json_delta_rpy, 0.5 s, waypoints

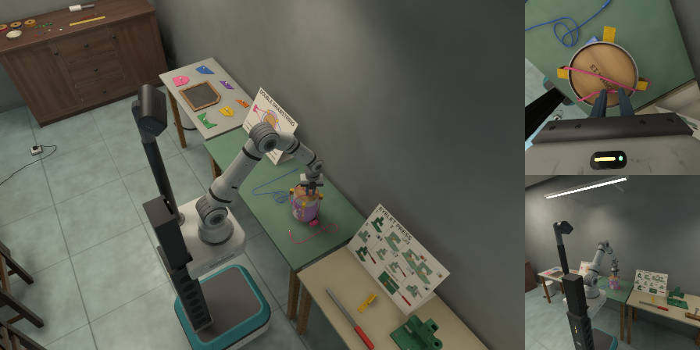R 572 -33 213, 0 0 -100, 86 -51 0, 20. Base. Camera -224 -936 1718, 33 57 -76, 86 -52 -2

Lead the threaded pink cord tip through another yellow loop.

{"arm": {"position": {"x": -9.9, "y": 7.7, "z": -0.8}, "rotation": {"roll": 0.2, "pitch": -0.3, "yaw": -59.2}}}
